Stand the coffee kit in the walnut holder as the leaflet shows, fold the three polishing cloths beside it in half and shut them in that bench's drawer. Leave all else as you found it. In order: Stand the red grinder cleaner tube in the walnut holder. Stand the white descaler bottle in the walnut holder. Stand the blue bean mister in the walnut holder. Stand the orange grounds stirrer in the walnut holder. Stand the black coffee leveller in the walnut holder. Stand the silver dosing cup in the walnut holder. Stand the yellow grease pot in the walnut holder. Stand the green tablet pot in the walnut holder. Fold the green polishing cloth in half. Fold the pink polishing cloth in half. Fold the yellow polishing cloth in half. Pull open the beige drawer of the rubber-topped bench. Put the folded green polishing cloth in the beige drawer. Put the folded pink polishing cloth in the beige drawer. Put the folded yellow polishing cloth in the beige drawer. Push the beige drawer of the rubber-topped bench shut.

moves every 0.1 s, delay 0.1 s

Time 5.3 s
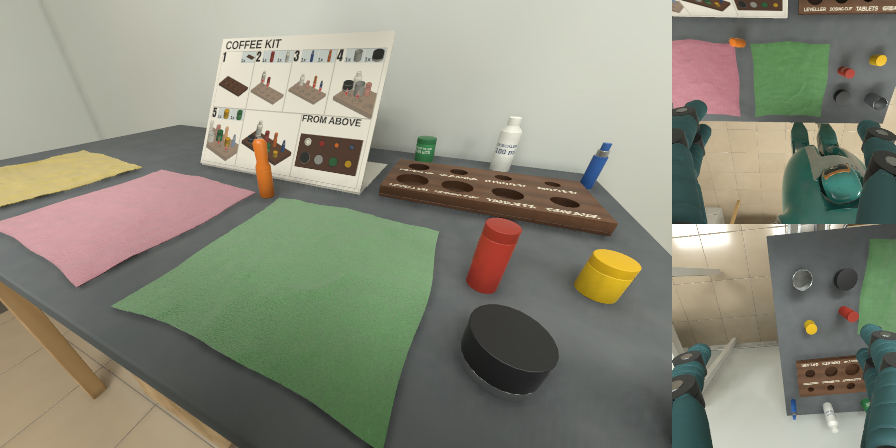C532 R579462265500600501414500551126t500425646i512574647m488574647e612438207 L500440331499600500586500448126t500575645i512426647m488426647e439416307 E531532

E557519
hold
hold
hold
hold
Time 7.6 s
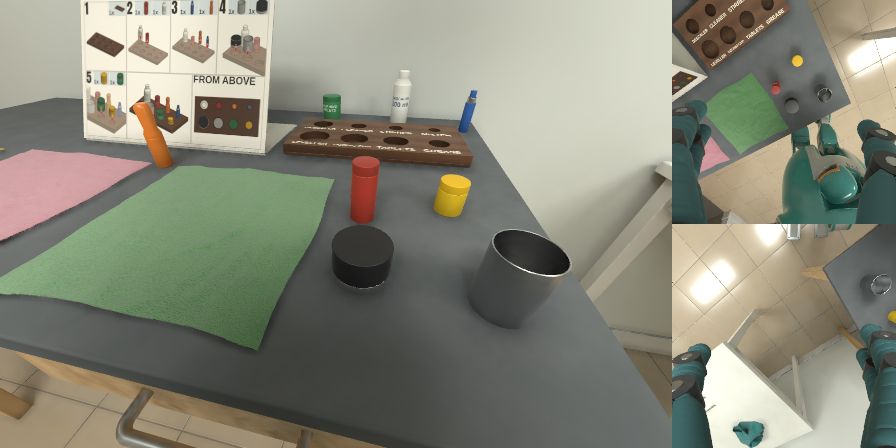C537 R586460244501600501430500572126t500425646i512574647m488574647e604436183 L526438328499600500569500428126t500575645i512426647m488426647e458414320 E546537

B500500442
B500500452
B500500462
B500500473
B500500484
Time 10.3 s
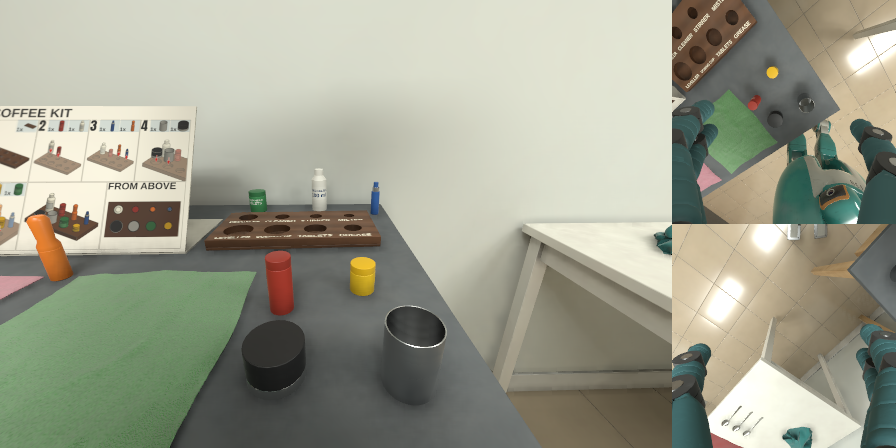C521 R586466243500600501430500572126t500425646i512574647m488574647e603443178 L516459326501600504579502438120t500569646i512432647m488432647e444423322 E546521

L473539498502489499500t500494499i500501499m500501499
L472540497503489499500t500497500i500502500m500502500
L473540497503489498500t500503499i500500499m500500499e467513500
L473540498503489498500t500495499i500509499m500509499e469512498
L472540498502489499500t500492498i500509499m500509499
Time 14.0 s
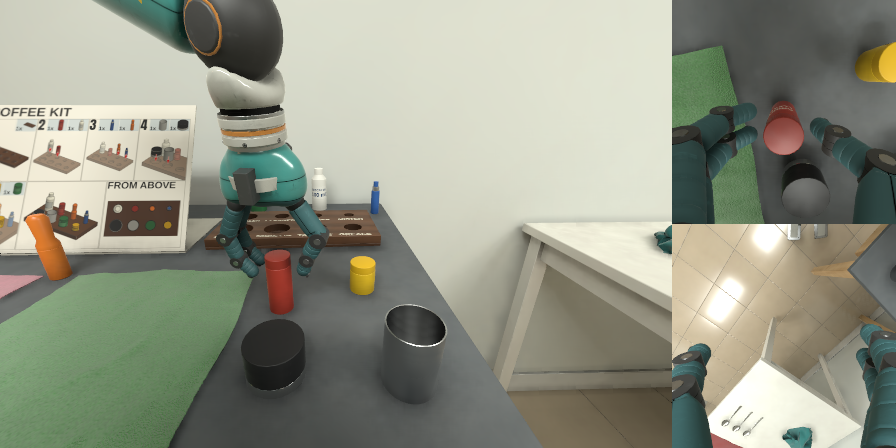C521 R586466243501600501430500572126t500425646i512574647m488574647e603442178 L482540322503598517598500482045t500531645i512469647m488469647e416448329 E546521

Lt500496500i500505500m500505500
Lt500496500i500505500m500505500
Lt500496500i500505500m500505500
Lt500496500i500505500m500505500
Lt500496500i500505500m500505500
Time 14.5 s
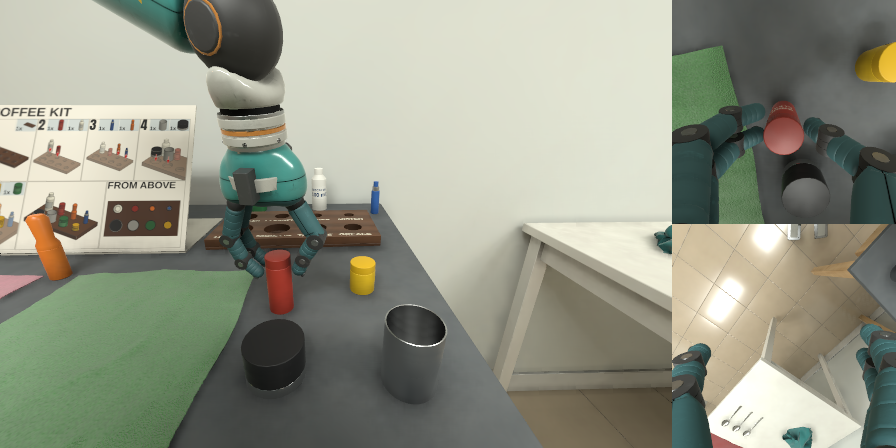C521 R586466243501600501430500572126t500425646i512574647m488574647e603442178 L482540322503598517598500482032t500525645i512476647m488476647e416448329 E546521

Lt500496500i500505500m500505500
Lt500501500i500505500m500502500
Lt500501500i500505500m500500499
Li500505500
Li500502500
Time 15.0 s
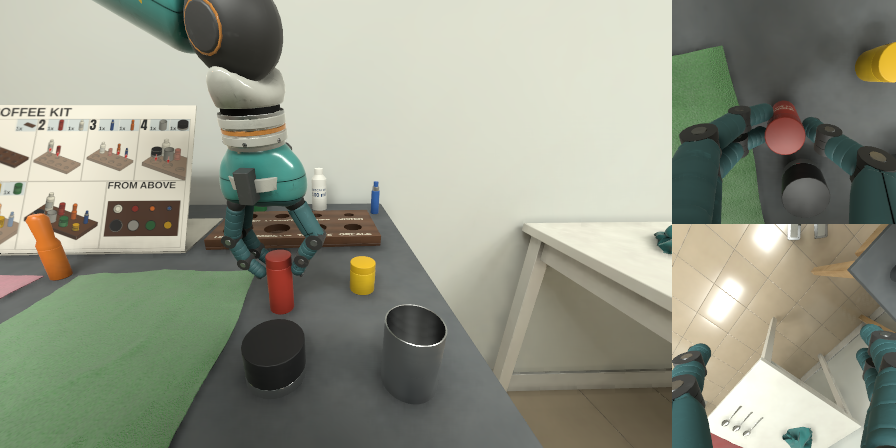C521 R586466243501600501430500572126t500425646i512574647m488574647e603442178 L482540322503598517598500482026t500525645i512483647m488479646e416448329 E546521

Lt500496499i500502499m500503500
Lt500494499i500503499m500504500
hold
Li500504499m500504499
Lt500494498i500505498m500506498
hold
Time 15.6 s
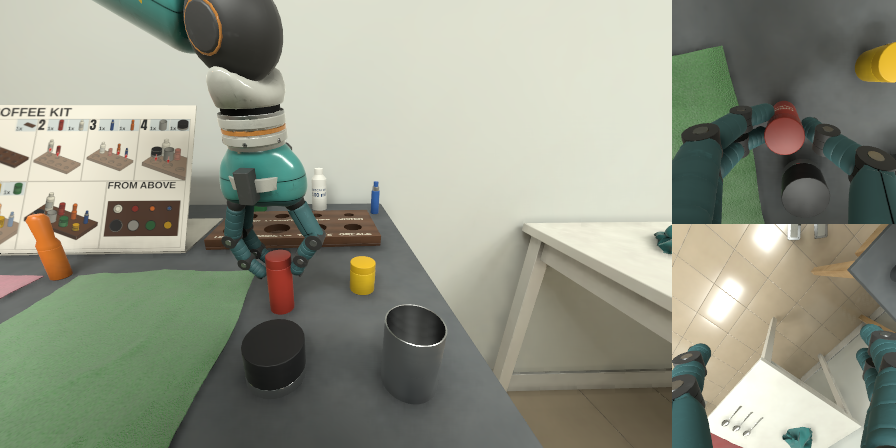C521 R586466243501600501430500572126t500425646i512574647m488574647e603442178 L482540322503598517598500482024t500523645i512484647m488480647e416448329 E546521

Lt500492498i500506498m500507498
L500499500
L500494500
L500487500
L500479500
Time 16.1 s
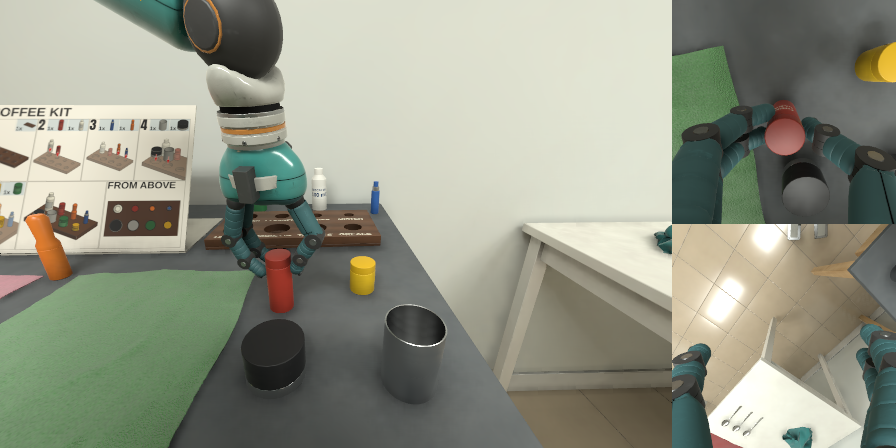C521 R586466243501600501430500572126t500425646i512574647m488574647e603442178 L482539322503599517598500482023t500523645i512484646m488480646e416448328 E546521

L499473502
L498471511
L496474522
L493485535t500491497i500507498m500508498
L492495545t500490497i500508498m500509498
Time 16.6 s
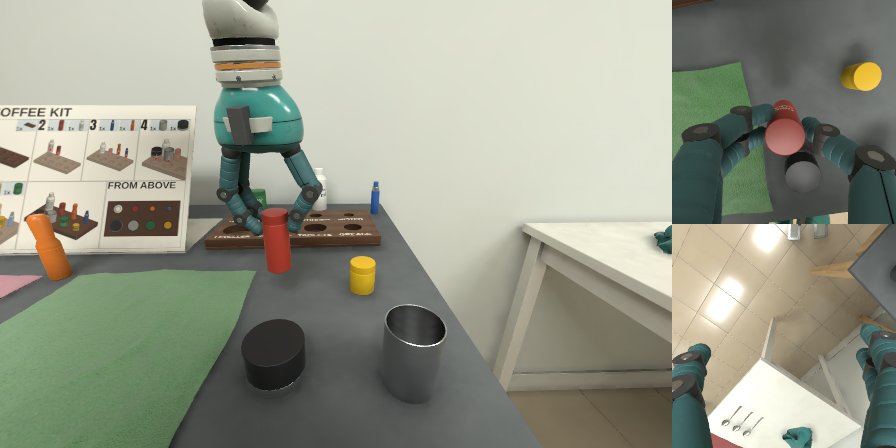C521 R586466243501600501430500572126t500425646i512574647m488574647e603442178 L481526327503598517598500482023t500523645i512484646m488480646e409445324 E546521

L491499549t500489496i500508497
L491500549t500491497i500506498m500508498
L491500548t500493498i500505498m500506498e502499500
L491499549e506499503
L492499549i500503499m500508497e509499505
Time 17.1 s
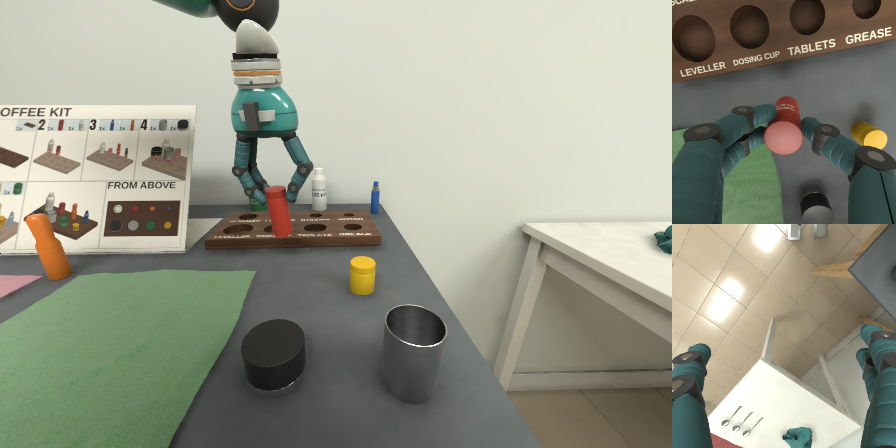C521 R586466243501600501430500572126t500425646i512574647m488574647e603442178 L477525352503599517598500482021t500522645i512487646m488480647e406446323 E546521

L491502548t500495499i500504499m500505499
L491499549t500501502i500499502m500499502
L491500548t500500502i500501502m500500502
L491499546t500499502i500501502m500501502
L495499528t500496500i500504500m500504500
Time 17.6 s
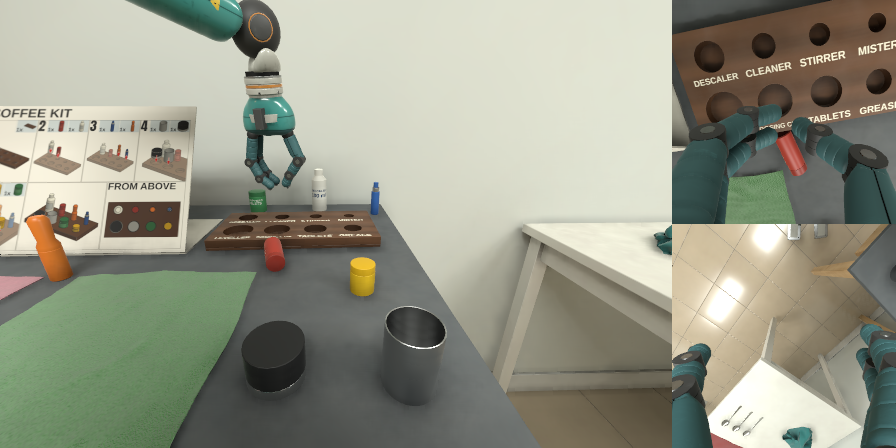C521 R586466243501600501430500572126t500425646i512574647m488574647e603443178 L472525379503599517598500482011t500516645i512489646m488487646e413447327 E546521

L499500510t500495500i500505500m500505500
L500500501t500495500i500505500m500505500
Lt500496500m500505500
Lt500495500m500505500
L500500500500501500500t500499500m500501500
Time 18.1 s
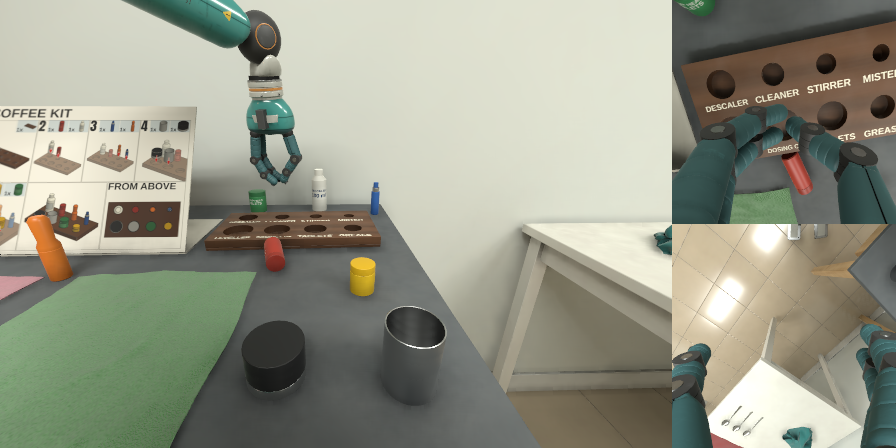C521 R586466243501600501430500572126t500425646i512574647m488574647e603443178 L471525387503598517598500482000t500510645i512495647m488493647e415448328 E546521

L500500499500503501500t500496498i500504498m500503498
L500501497501505501500t500496498m500503498
L501501496501508501500t500498499i500501499m500501499
L501501495501511502500t500503500i500495500m500495501
L501502493502514503500t500506501i500492500m500493501
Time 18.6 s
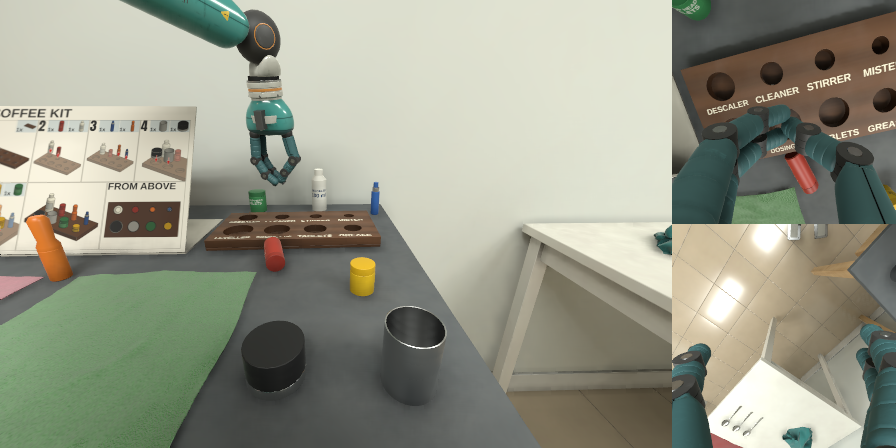C521 R586466243501600501430500572126t500425646i512574647m488574647e603443178 L471525386503598518597501474000t500506645i512497646m488496645e415448328 E546521

L500502492502516504500t500507501i500492501m500493501
L500502492502517504500i500494501m500495501
L500502492502518504500t500504500i500495500m500495500
L501502491502518505500m500497500
L501501491502518505500t500503500i500496500m500496500
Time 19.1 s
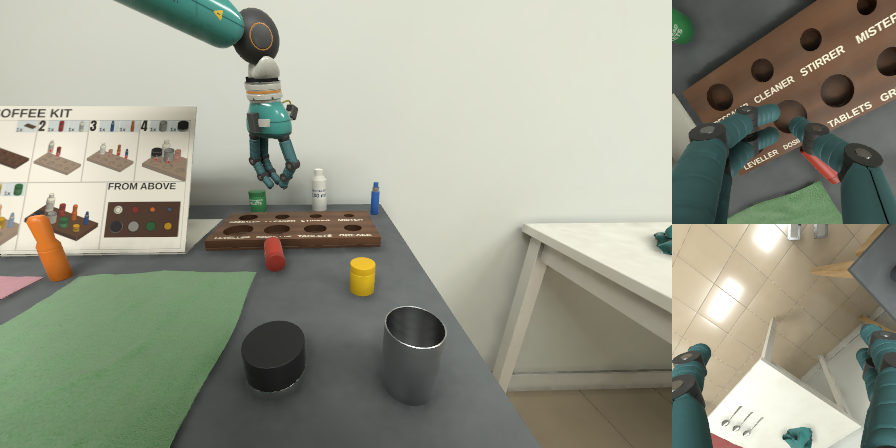C521 R586466243501600501430500572126t500425646i512574647m488574647e603443178 L471526382503598521584509447009t500514645i512488647m488488647e412448327 E546521

L501501492502517505500
L501502492502517505500t500503500i500497500m500497500
L501502492502517505500
L501502492502517505500t500503500i500497500m500497500
L501502491502517505500
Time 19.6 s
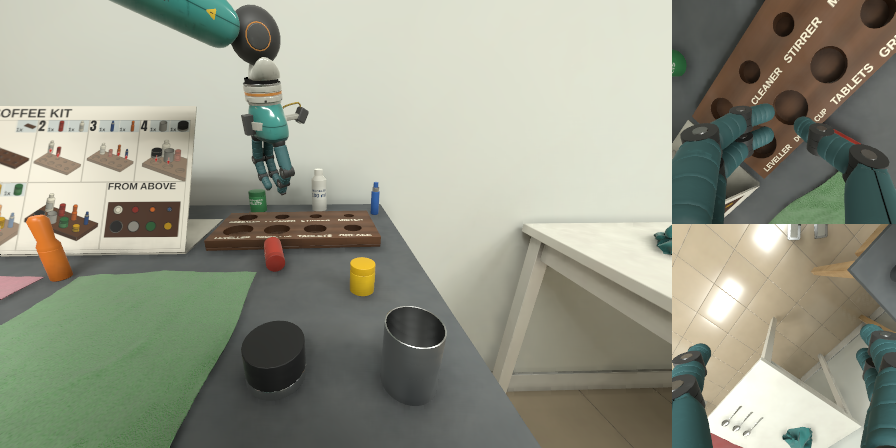C521 R586466243501600501430500572126t500425646i512574647m488574647e603443178 L472527377501597524561519423017t500518645i512483646m488483647e410448326 E546521

L500502491502518505500t500503500i500496500m500497500
L500502492502517506500
L500502492501517506500t500504500i500497500m500496500
L501502491501517506500t500503500i500498500m500497500
L501502492502517506500t500503500i500497500m500496500
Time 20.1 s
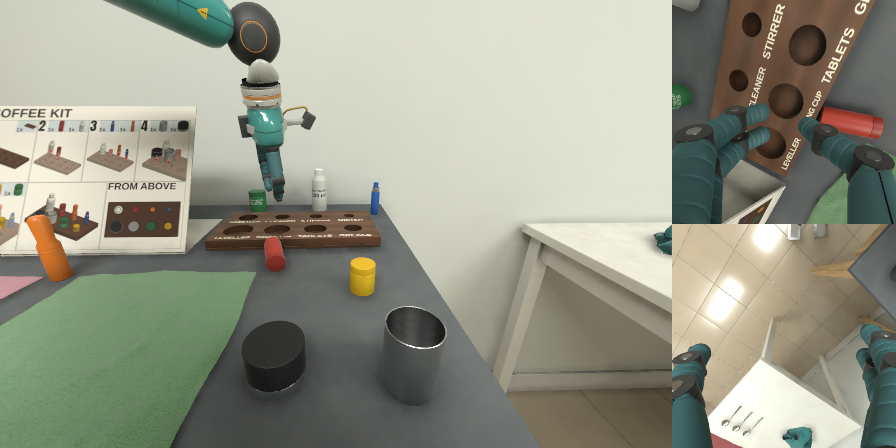C521 R586466243501600501430500572126t500425646i512574647m488574647e603443178 L472528372500596527531526409025t500522645i512479646m488479647e409448325 E546521

L501502492501517507500t500502500m500498500e500497500
L501502492501517507500t500503500i500496500m500497500e501496500
L501502491501517507500
L501502491501517507500t500503500i500497500m500497500
L501502492501517507500i500498500
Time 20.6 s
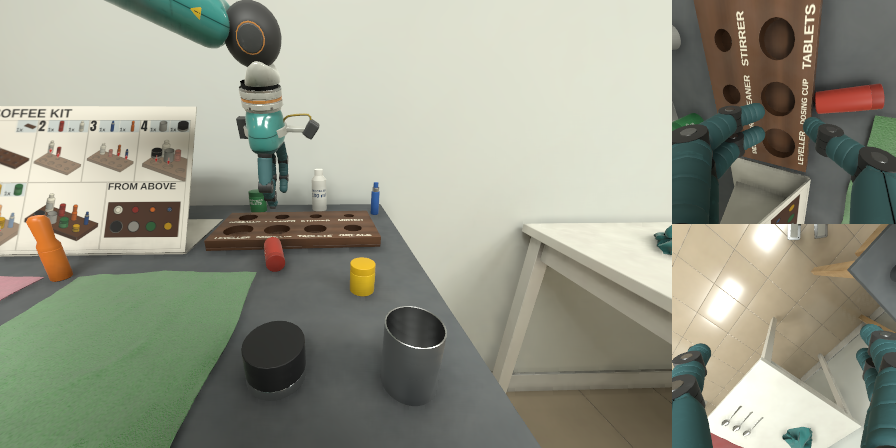C521 R586466243501600501430500572126t500425646i512574647m488574647e603443178 L472529368497595531496531405034t500526645i512475647m488475647e409448325 E546521

L501502492501517507500t500503500i500497500m500497500
L501502492501516507500
L501502492501516507500t500503500i500497500m500496500
L501502491500517508500m500497500
L500502491500517508500t500503500i500497500m500497500
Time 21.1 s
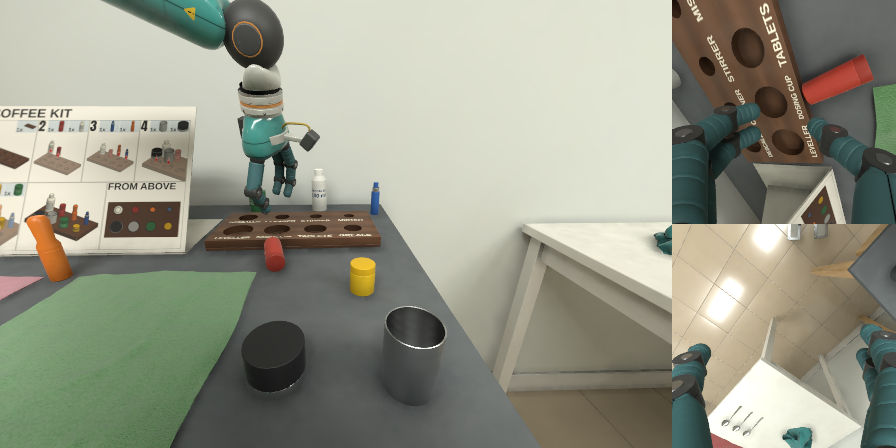C521 R586466243501600501430500572126t500425646i512574647m488574647e603443178 L473530364495594534463530412042t500530645i512471647m488471647e409448325 E546521

L501502492500516508500
L501502492500516508500t500504500i500496500m500497500
L501502492500516508500t500503500i500497500
L501502492500516508500t500504500i500496500m500496500
L501502491500516508500
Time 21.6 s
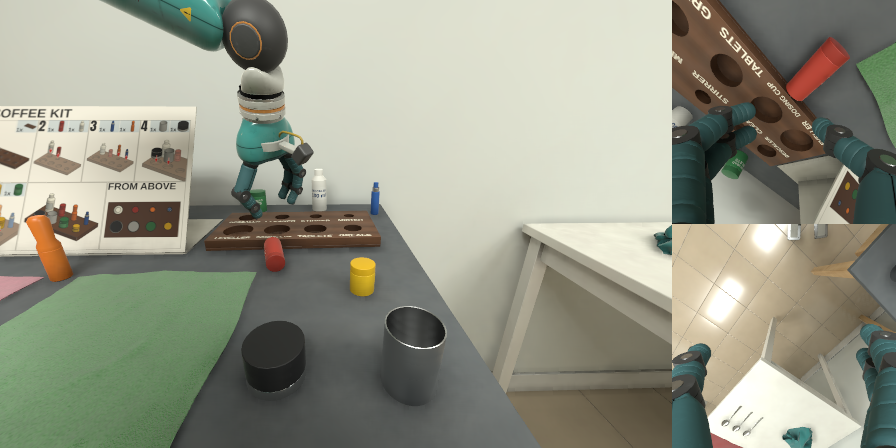C521 R586466243501600501430500572126t500425646i512574647m488574647e603443178 L473531359492593536434522428050t500534645i512467647m488467647e410448325 E546521

L501502491500516508500t500503500i500497500m500496500
L501502492499516509500
L501503493499516509500t500502500i500498500e505496502
L500507494500515508500
L501512495500513507500
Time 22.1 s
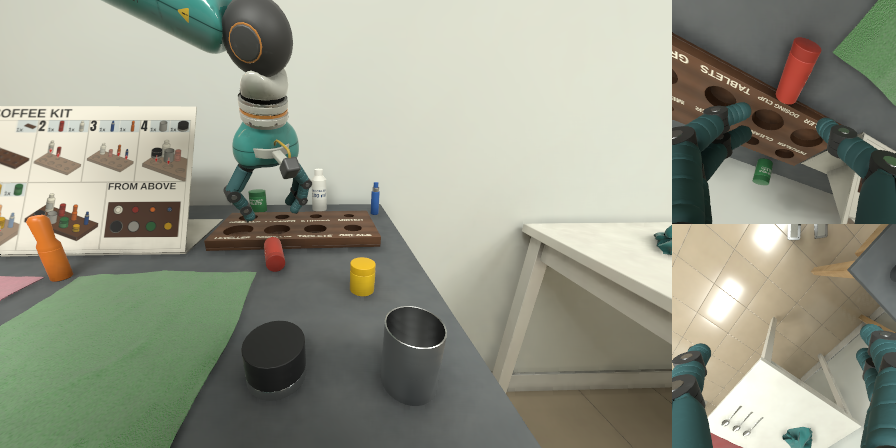C521 R586466243501600501430500572126t500425646i512574647m488574647e603443178 L473533355489592538413509452057t500538645i512464647m488463647e412448326 E546521

L500518497500511506500
L500519499501508505500
L500515500501506503500
L500510500501504502500
hold
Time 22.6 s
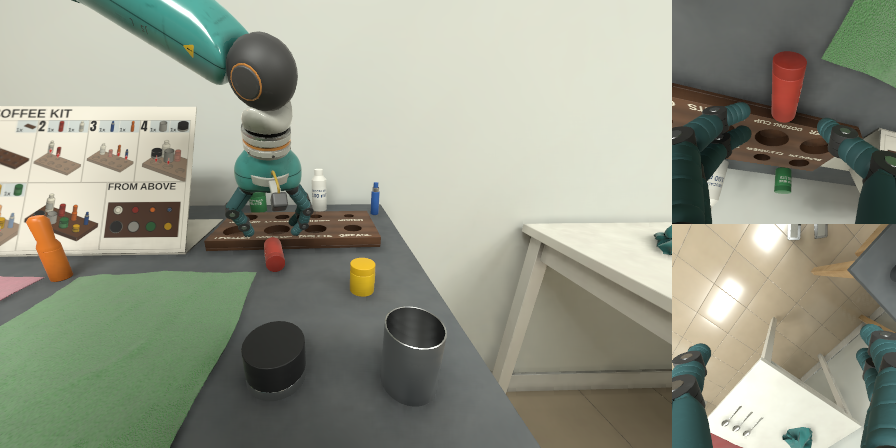C521 R586466243501600501430500572126t500425646i512574647m488574647e603443178 L473541353487590541405501469058t500538645i512463647m488463647e416450329 E546521

hold
hold
L500505499t500499500i500501500m500501500
L500509498t500495500i500504500m500504500
L500512498500501500500t500498500i500501500m500501500
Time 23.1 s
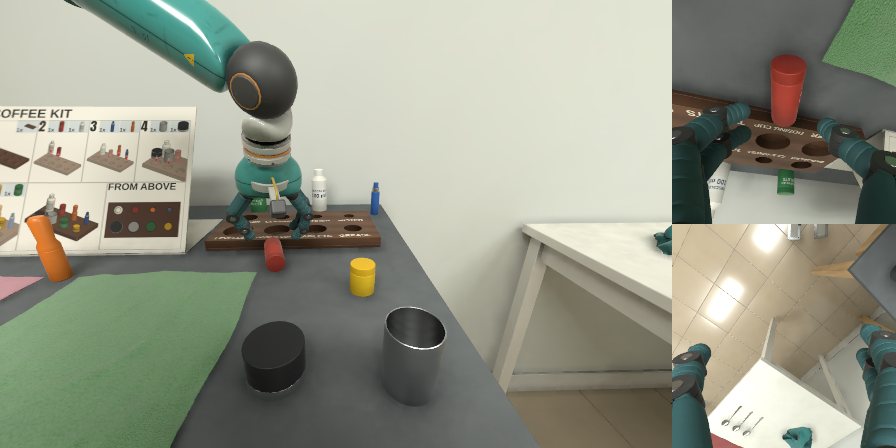C521 R586466243501600501430500572126t500425646i512574647m488574647e603443178 L473543353487590542404500471058t500538645i512463647m488463647e417451329 E546521

L500513497t500495499i500504499m500505499
L500514497t500499500i500501500m500501500
L500513497t500495500i500504500m500504500
L499512497t500498500
L500509498t500497500
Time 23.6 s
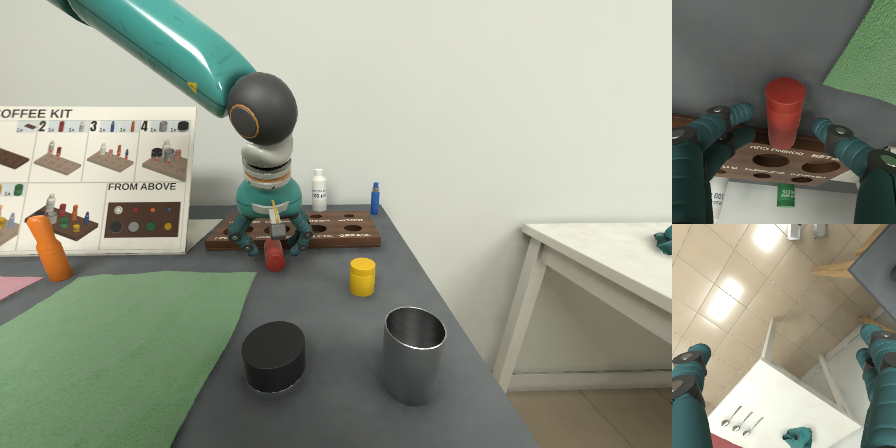C521 R586466243501600501430500572126t500425646i512574647m488574647e603443178 L473550351487590542404500471049t500533645i512467646m488467647e420453331 E546521

Lt500500501m500501500
hold
Lt500501500
L500500500
Lt500495499i500504500m500504500
Lt500495500i500505500m500505500
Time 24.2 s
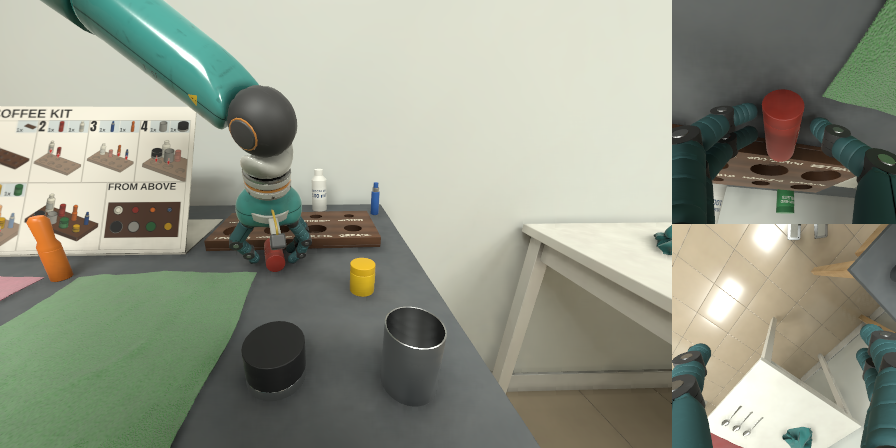C521 R586466243501600501430500572126t500425646i512574647m488574647e603443178 L473552351488590542404500472046t500532646i512469646m488469647e421454332 E546521

Lt500495500m500505500
Lt500495500i500505500m500505500
Lt500495500i500504500m500505500
Lt500495500i500504500m500505500
Lt500495500i500504500m500505500
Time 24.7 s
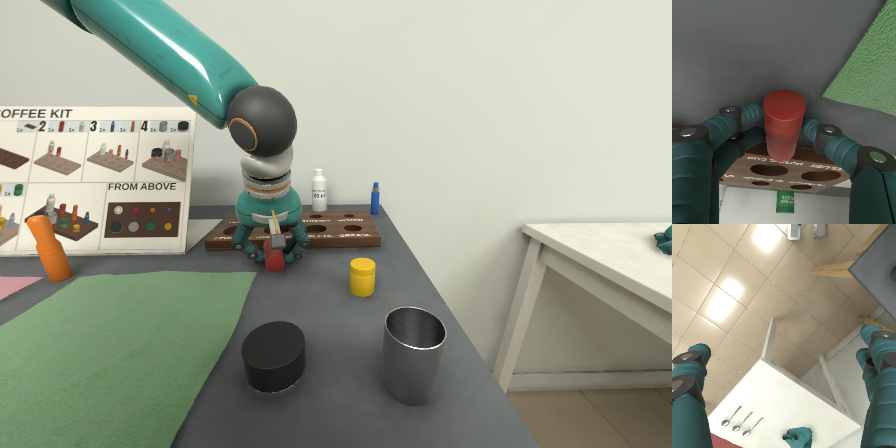C521 R586466243501600501430500572126t500425646i512574647m488574647e603443178 L473552351488590542404500472030t500524645i512476646m488477647e421455332 E546521

Lt500501500i500504500m500501500
Lt500498499i500501499m500502499
Lt500494498i500503499m500504499
Lt500492498i500503499m500505499
Li500504499
